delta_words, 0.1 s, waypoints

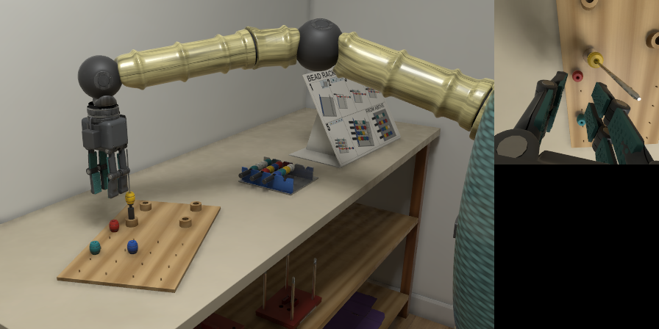R -292 423 1077, 0 100 -1, 86 -1 -50, 36. Base. Camera 541, 0 33 94, 100 -1 0

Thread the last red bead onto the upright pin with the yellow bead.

R up 1 tipaway 0 B500500500
